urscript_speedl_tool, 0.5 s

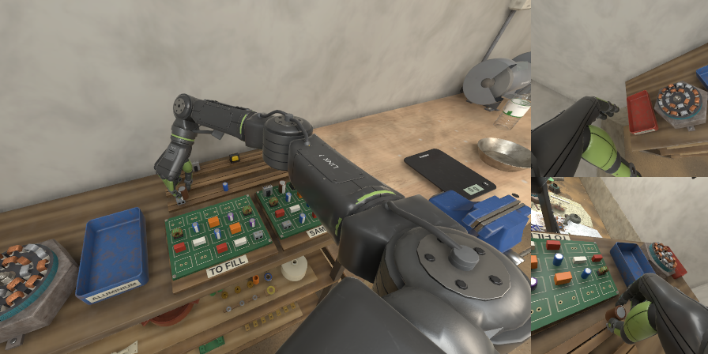R -230 479 452, -1 100 0, -49 0 -87, 9, tips 15 31 124, 15 64 125, 6 45 63, -10 43 56, -22 41 51. L -568 216 0, 0 100 0, 66 0 -75, 96, tips 15 12 123, 21 -106 124, 4 -106 125, -13 -107 122, -28 -104 102. Base. Head -42 43. Camera 545, 0 69 73, 100 0 0

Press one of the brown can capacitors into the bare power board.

speedl(in_tool([0.084, 0.059, 0.019, 0.01, -0.01, -1.50]), a=5) # right
rq_move(255) # right
set_thumb([0.000, 0.000, 0.000]) # right
set_index([0.000, 0.000, 0.000]) # right
set_middle([0.000, 0.000, 0.000]) # right
set_ring([0.000, 0.000, 0.000]) # right
set_little([0.000, 0.000, 0.000]) # right
speedl(in_tool([-0.001, 0.000, 0.000, 0.00, 0.00, 0.00]), a=5) # left
rq_move(0) # left
set_thumb([0.000, 0.000, 0.000]) # left
set_index([0.000, 0.000, 0.000]) # left
set_middle([0.000, 0.000, 0.000]) # left
set_ring([0.000, 0.000, 0.000]) # left
set_little([0.000, 0.000, 0.000]) # left
set_base([0.000, 0.000, 0.000])
set_head([0.00, 0.00])
